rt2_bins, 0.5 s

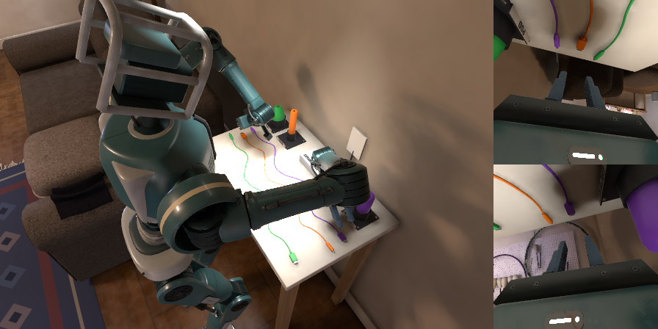R 477 -239 91, 0 -70 -71, 100 0 0, 34. L 417 319 91, -2 70 -71, -100 -2 0, 34. Base. Camera -36 -588 995, 30 59 -75, 88 -47 -2

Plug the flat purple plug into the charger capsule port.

0 128 129 111 112 128 127 177 128 127 112 144 128 128 175 128 128 128
